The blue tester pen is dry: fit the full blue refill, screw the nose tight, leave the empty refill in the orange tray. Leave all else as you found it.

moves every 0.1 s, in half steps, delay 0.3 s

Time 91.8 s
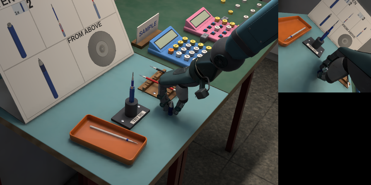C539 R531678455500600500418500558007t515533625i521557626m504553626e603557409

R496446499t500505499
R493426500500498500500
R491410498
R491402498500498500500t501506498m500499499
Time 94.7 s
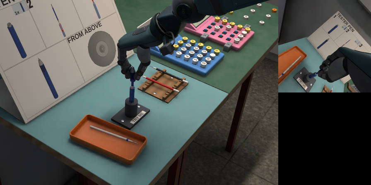C539 R506650451500600500411500545004t515536624i521557626m504553625e603557405

Rt502509497i500491496m500498499
Rt502511497i500490496
Rt502513496m500498499
Rt502515495i499490496m500497499
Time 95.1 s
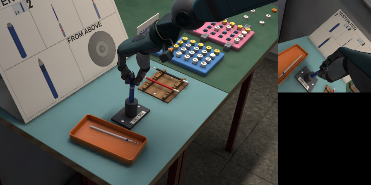C539 R506653451500600500411500545004t515536624i521556626m504554625e602557406

hold
R499502502i499489496
hold
R498502499
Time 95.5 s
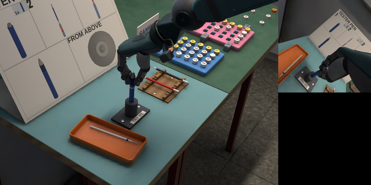C539 R506653451500600500411500545004t515536624i522556625m504553625e602557406

R500500497
hold
R503498500t502510497i498492497m500499499
hold
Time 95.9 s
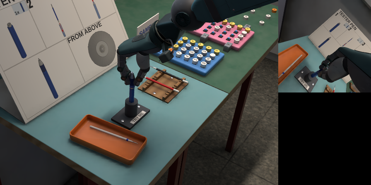C539 R506654451500600500411500545003t515536624i522556626m504553625e601557406

R503500502
hold
R500500503
R498498503
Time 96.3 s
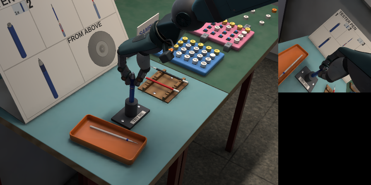C539 R506653451500600500411500545004t515536624i521556626m504554625e602557406

hold
R497500500i499490496
R498502499t502511496m501498499
R501502498t502512496
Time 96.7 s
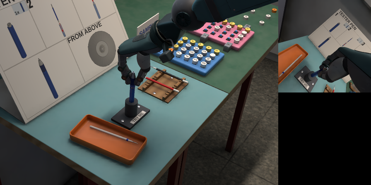C539 R506653451500600500411500545004t515536624i521556626m504554625e602557406

hold
hold
Rt503513496m500498499
hold
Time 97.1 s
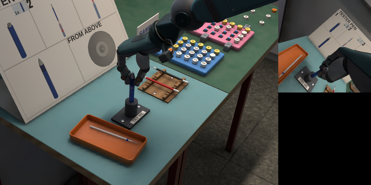C539 R506654451500600500411500545004t515535624i521556625m504554625e601557406

Rt502510497i500493497
Rt500503499i500497499m500499500
Rt500499500i500501500m500501500
Rt500497500i499503500m500504500
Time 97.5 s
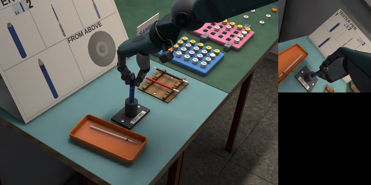C539 R506654451500600500411500545004t515535624i521556625m505554625e602557406

Rt500495500i499505500m500506500
Rt500490500i500511500m500514500
Rt500493500
Rt500496500i501506500m500507500
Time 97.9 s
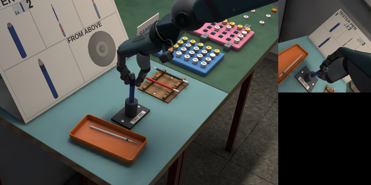C539 R506654451500600500411500545009t515533624i521558626m504556625e602557406

Ri500501500
hold
R500500500501498498500
R498500499501488486500
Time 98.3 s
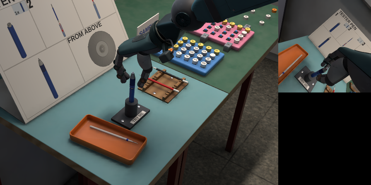C539 R506654451500600500411500545027t515526624i521568626m504568625e602557406

R496500499502476471500
R493502500502466461500
R493500500500460457500
R494500498498456456500
R494502498495454456500
